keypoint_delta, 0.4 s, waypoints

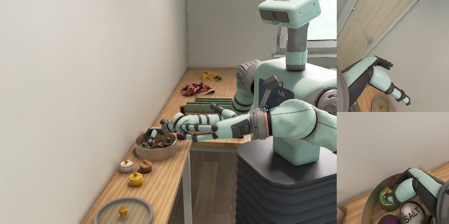R -155 686 1332, -68 62 -39, -50 0 87, 10, tips 13 22 105, 13 52 106, 5 38 53. L 53 275 640, -67 1 74, 72 -23 65, 81, tips 13 10 103, 18 -89 104, 3 -89 105. Base. Camera 746, -2 37 93, 100 6 0

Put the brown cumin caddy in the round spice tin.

R491462461523516495513516501t500497500i499506499m500499507 L500500500501501500501501500 B500500501
